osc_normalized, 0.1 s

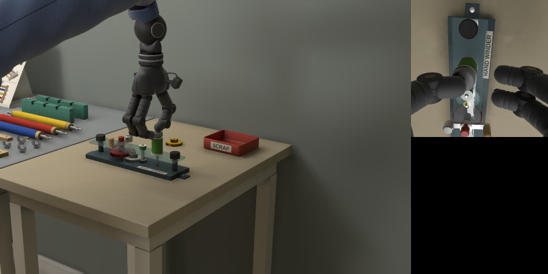R 683 -187 101, 1 0 -100, -99 -15 -1, 29, tips 0 -26 155, 15 25 160, -15 25 160. Base. Camera -245 -1187 506, 72 64 -29, 67 -74 2

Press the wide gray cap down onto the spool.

[0.001, -0.001, -0.019, 0.000, 0.000, 0.000, 0.61, 0.000, 0.000, 0.000, 0.000, 0.000, 0.000, 0.000, 0.000, 0.000, 0.000, 0.000, 0.000]
